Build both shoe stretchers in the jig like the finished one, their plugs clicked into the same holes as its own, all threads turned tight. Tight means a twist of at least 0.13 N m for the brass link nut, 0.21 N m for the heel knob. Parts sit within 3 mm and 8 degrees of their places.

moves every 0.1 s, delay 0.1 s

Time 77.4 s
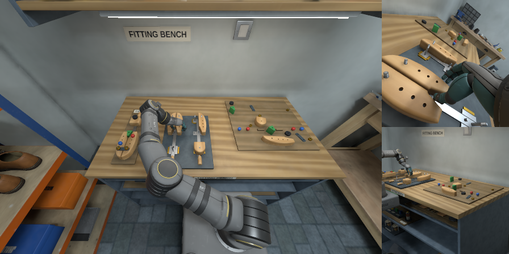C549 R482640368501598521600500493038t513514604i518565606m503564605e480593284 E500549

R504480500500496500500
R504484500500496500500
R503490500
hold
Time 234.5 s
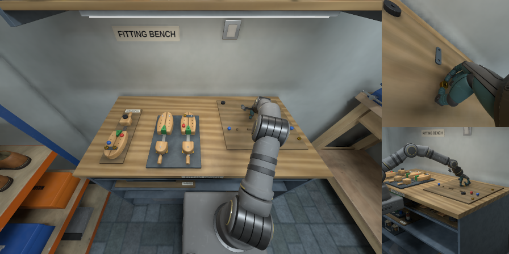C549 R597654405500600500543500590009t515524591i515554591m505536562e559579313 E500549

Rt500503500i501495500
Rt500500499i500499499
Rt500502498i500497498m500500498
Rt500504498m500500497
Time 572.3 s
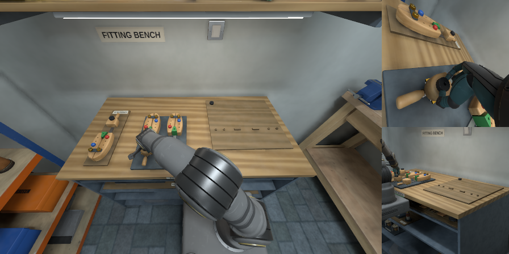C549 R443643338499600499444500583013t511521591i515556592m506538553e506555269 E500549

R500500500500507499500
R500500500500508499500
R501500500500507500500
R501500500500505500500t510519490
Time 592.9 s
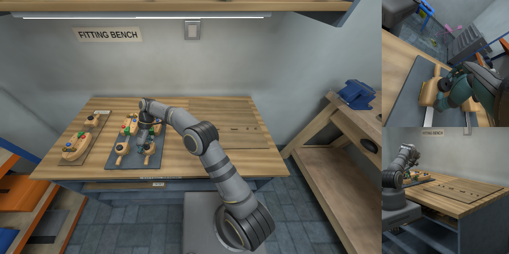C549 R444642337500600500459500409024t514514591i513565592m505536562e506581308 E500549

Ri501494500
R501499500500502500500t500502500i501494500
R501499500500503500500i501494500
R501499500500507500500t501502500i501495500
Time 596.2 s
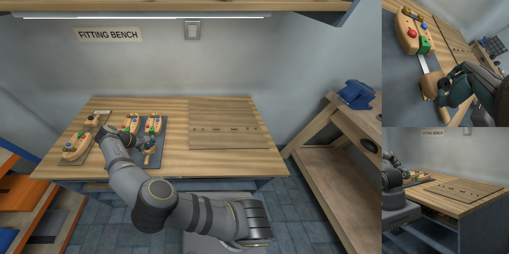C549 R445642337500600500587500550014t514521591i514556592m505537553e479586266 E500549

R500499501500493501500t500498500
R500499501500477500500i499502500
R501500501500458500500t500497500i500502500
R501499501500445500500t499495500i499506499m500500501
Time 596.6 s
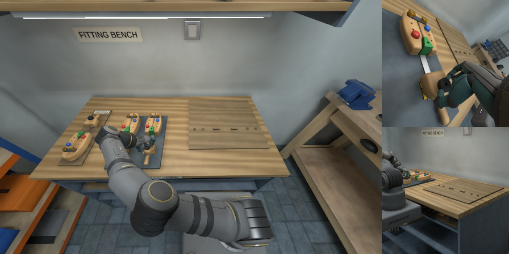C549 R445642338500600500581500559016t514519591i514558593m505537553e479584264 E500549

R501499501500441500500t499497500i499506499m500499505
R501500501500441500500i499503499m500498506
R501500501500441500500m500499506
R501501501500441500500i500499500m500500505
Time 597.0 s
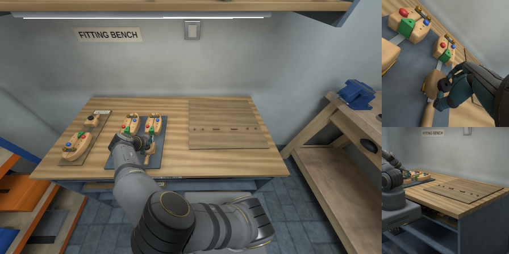C549 R445642338500600499523501597022t513515591i513564592m505536557e489569255 E500549

R500501501500442501500
R499499501500447501500e543473544
R499498501500453501500
R500498502500457501500e532491541
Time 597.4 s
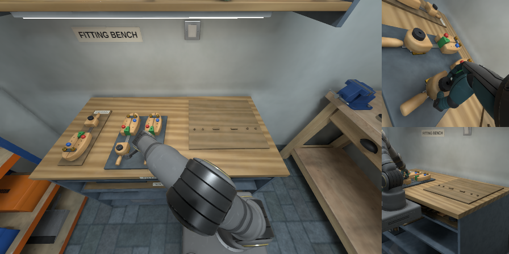C549 R445643338500600499452501588022t513515591i513563592m505536562e505556266 E500549

R500498502500458501500
R500498501500458501500
R499498501500455501500
R499498501499449501500
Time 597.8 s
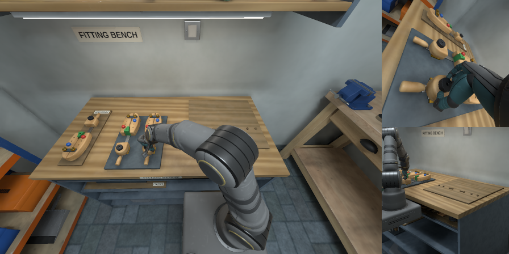C549 R445643338501600500414501551022t513515591i513563592m505536562e516554281 E500549

R499499501498444501500
R500499500498442501500e495526539
R500500500498441501500
R500500499499441501500
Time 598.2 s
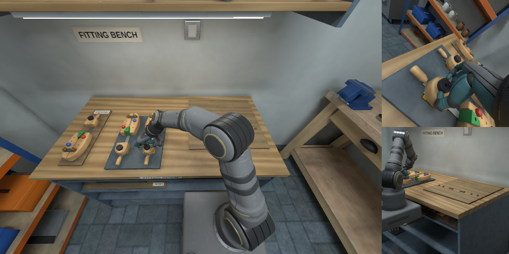C549 R444642338501600501401501486022t513515591i513563592m505536562e518560295 E500549

R501500500499441500500
R502500499500441500500
R502500500500451500500
R502500500500471500500
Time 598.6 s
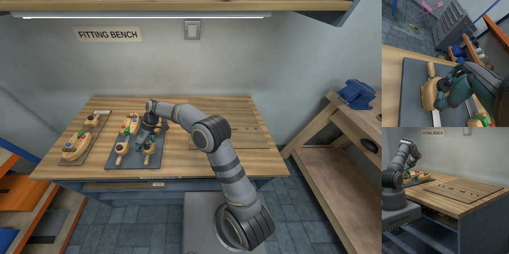C549 R444642338500600500430500429022t513515591i513563592m505536562e511574306 E500549

hold
hold
R501499499500500500500
hold
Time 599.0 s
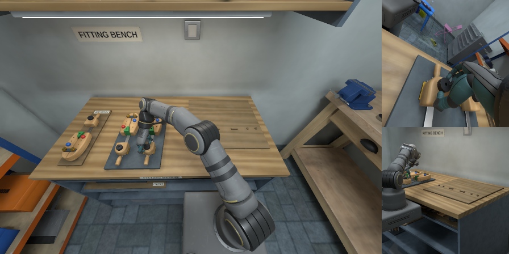C549 R444642338500600500459500409022t513515591i513563592m505536562e507581309 E500549

R500499500t501505500i501495500
hold
R500499500i501495500
R500500500499501500500t500498500i501495500
R500500499500502500500i500495500
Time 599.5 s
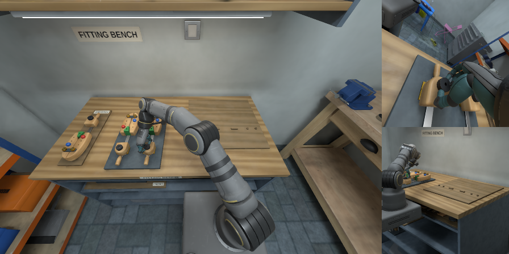C549 R444642338500600500459500409016t514519591i514558592m505536562e507581309 E500549

R501500500500504500500t500500499i500499499
R501499500500514500500t500505498i500497498m500500499
R501499501500532500500t501509497i501495497m500500497
R501498501500548500500t501509498i501493497
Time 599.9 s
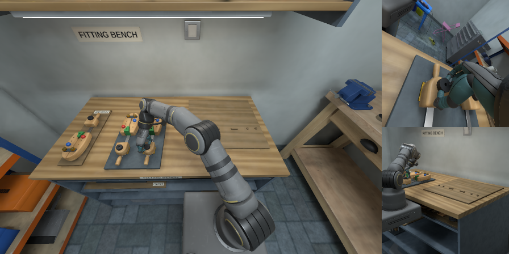C549 R444642337500600500453500412016t514518590i515556591m505536562e508579308 E500549

R501498501500556500500t500505499i501496499m500500497e524455473
R501499500500558500500t500505498i501494498m500500497
R502499500500559500500t500506497
R502499500500559500500t501507497i501493497m500500497
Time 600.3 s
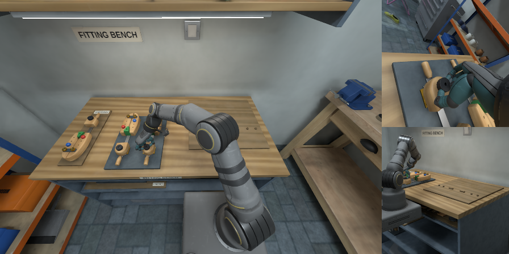C549 R444643338500600500410500457014t514519591i515556591m505536558e516565300 E500549

R502499500500559500500
R502500500500556500500m500500498
R501500499500551500500i501492497m500501498
R501500499500546500500
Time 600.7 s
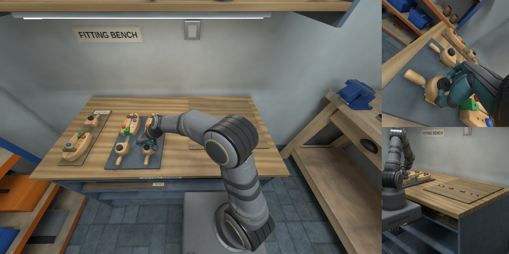C549 R444643338501600499404501529014t514520591i514557591m505536555e518555287 E500549

R501500499500543500500
R500500499501542500500e470504458
R500500499501542500500
R500500500501547499500
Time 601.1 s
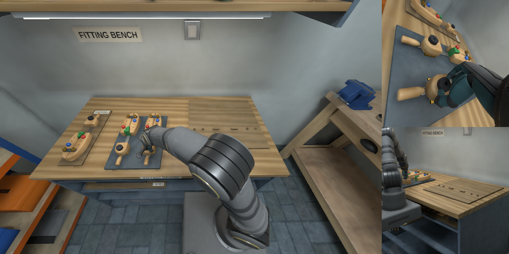C549 R445643338500600499435501576014t514520591i514557591m505537553e510554273 E500549

R500499500501552499500
R500498500501557499500
R500498500501559499500
R500498500501559499500
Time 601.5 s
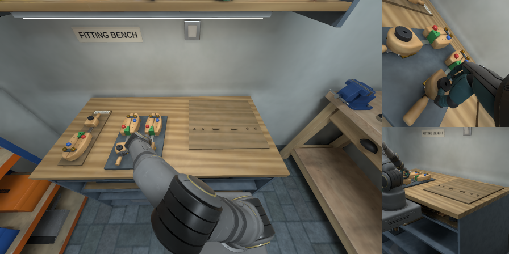C549 R445643338500600499492501600014t515520591i514557591m505537553e495562258 E500549

R500498500501559499500
R500499499501559500500
R500499499500558500500
R500499499500542499500
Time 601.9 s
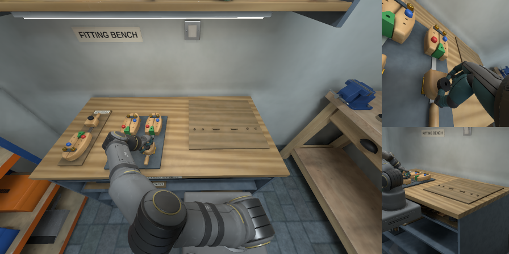C549 R445642338499600500562501578014t514520591i514557592m505537553e483578258 E500549

R500499500500522499500
hold
hold
Rt500504498m500501499
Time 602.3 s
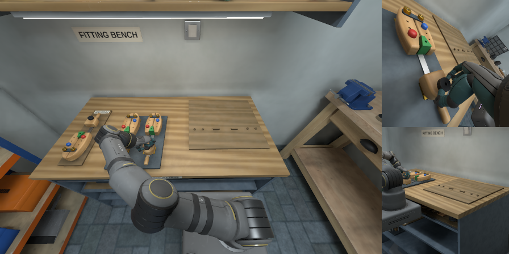C549 R445643337500600500587500550014t514520591i514557592m505537553e479586266 E500549

Rt500502499i501495498
Rt500501499i500498499m501500500
R500499501499499500500t500499500i500501500m500499501
R500499501499498500500
R501499501500496500500t500498500i500501500
R501499501500481500500t500497500i500502500
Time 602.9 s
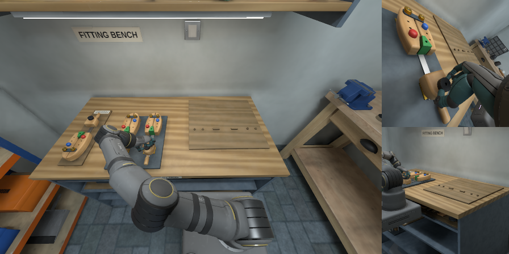C549 R445642338500600500586500551016t514519591i514558592m505537553e479586267 E500549

R501499501500462500500t499495500i499505500
R501499501500447500500t499497500m500499504
R501499500500442500500t500499500m500499506
R501500501500441500500i500501499m500499506
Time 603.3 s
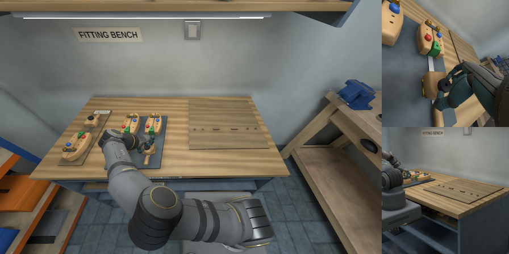C549 R445642338500600500560500580022t513515591i513563592m505537554e483577259 E500549

R501500501500441500500m500500505
R500500501500441501500m500501503
R500500501500441501500
R500499501500446501500
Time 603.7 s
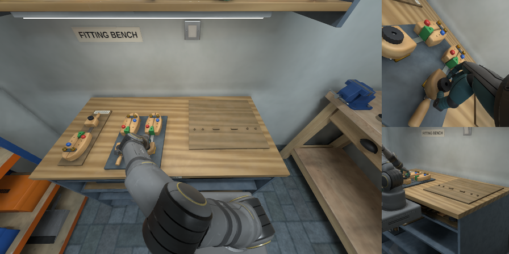C549 R445643338501600499490501599022t514515591i513564591m505536561e496562258 E500549

R500498501500452501500e540481544
R499497501500456501500e534490541
R499498502500458501500
R500498502500458501500
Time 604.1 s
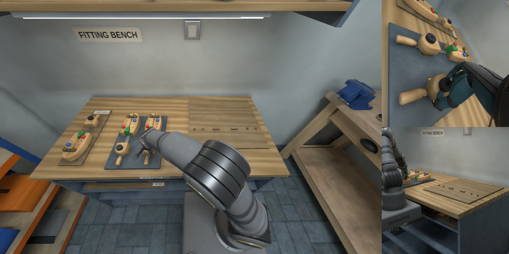C549 R444643338501600499432501573022t514515591i513564591m505537562e510554273 E500549

R500497502499456501500e521506539
R499497501499450502500
R498498501498445502500
R499499501498442502500
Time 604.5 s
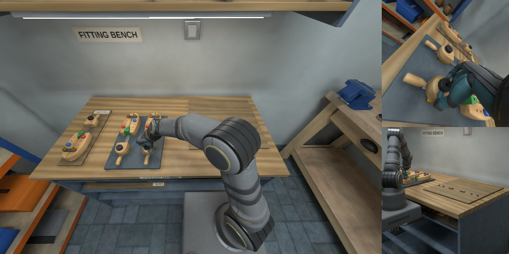C549 R444642338502600501403501526022t514515591i513564591m505537562e519555287 E500549

R500499501498441501500
R500500500499441501500
R501500500499441500500
R501500500499442500500
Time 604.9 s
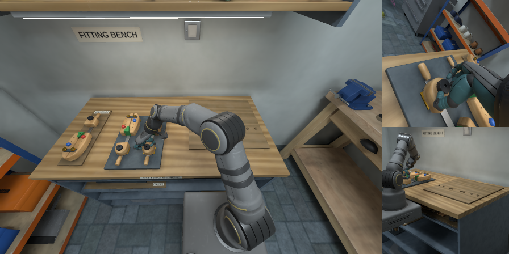C549 R443642338500600501411500454022t514515591i513564591m505537562e517565302 E500549

R502500500500448500500
R502500499500467500500
R502499499500485500500
hold
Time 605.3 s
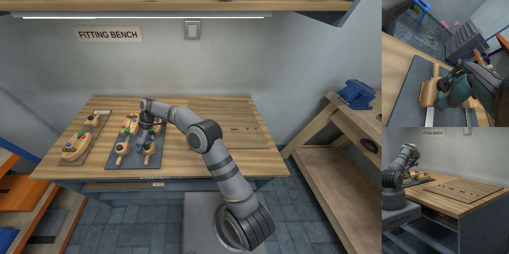C549 R444642337500600500457500410022t514515591i513564591m505537562e508581309 E500549

hold
hold
hold
R501500500500501500500t500504499i500496500
R501500501t500505499i500495500
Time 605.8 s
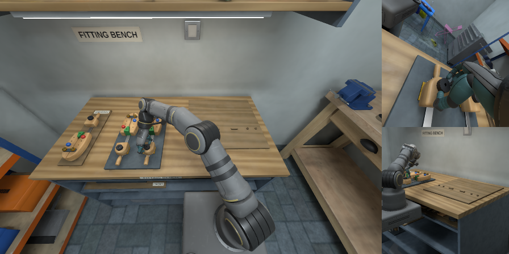C549 R444642337500600500460500409022t514515591i513563591m505537562e508581310 E500549

R501499501500501500500t500505500
R501499500500502500500t500499500i501495500
R500499500500503500500i501495500
R501499500500508500500i500500501
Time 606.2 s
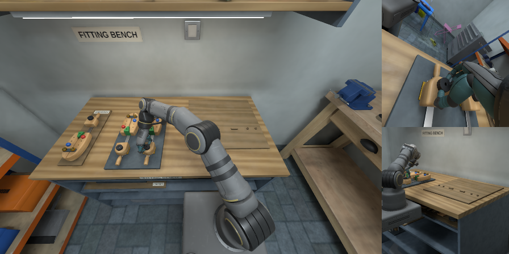C549 R444642337500600500458500409017t514517591i514558591m505537562e508581310 E500549

R501499501500524500500t500504499i500499499e512477491
R501499501500542500500t500507499i500496498m500500497
R502499501500554500500t501508498i501494497
R502499500500558501500t501507498i501494498
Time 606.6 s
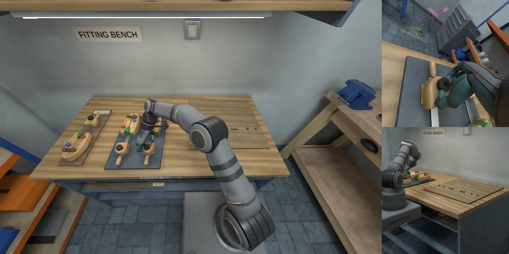C549 R444642338500600500429500429015t513519590i514556591m505537560e512574307 E500549

R502499500500559501500m500500497
R502499500500559500500t502509498i501492498
R501499500500559500500t502509497m500500497
R501500500500558500500
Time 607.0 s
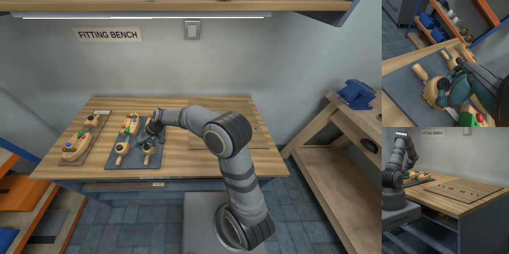C549 R444642338500600500400500495014t513520591i514556591m505537557e519560296 E500549

R501500500500552500500m500500498
R501500499500546500500
R501500499500542500500m500500498
R500500499500541500500
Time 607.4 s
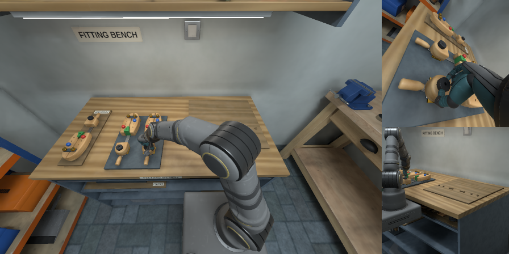C549 R445642338500600500418501557013t513520591i514556592m505537555e517554282 E500549

R500500499500541500500e467506459
R500500499500544499500m500501499
R500500500501550499500e459522458
R500499500501555499500
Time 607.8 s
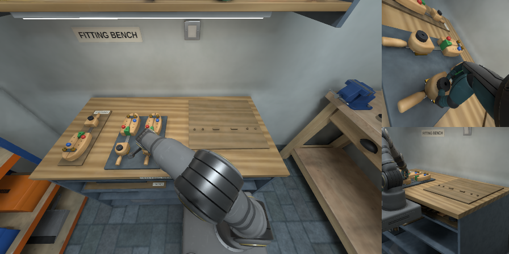C549 R445643338500600498458502591014t513521591i514556592m505537553e506555268 E500549

R500499500502558499500
R500499500501559499500
R499499500501559499500
R499499500501559499500
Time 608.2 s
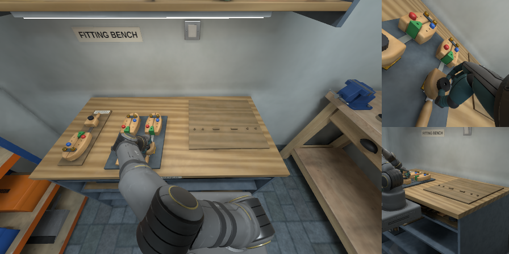C549 R445642338499600499529501596014t513520591i514556592m505538553e491567257 E500549

R499499500500559499500
R500499500500551499500
R500500500500532499500
hold
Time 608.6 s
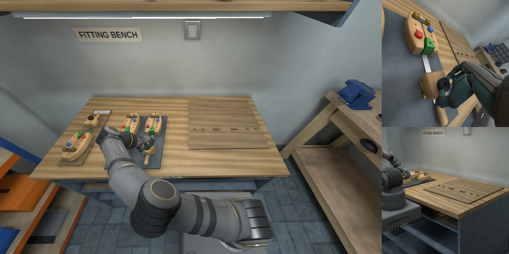C549 R445642338499600500583500555014t512521591i514556592m505538553e480582264 E500549

hold
hold
Rt502505498i501494498
R501500501499499500500t500501500i500499500
R501500501499497500500t500499500i500501500
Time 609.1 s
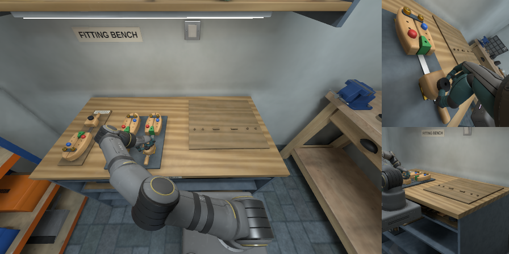C549 R445642338500600500587500550014t513521591i514556592m505538553e479585267 E500549

R501500501500493500500t500498500i500502500
R501500501500477500500t500498500i500502500
R500499501500458500500t500497500i500503500
R501499501500445500500t500495499i499505499m500499503
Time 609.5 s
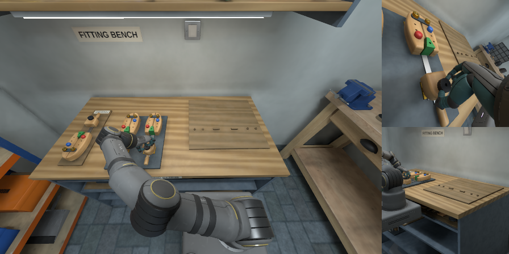C549 R445642338499600500577501564017t512518591i514559592m505538553e480582265 E500549

R501499500500441499500t500495499m500500505
R501500501500441500500t501498499m500500505
R500500501501441500500t501501500i500501500m500500505
R500501501500441501500m500499504
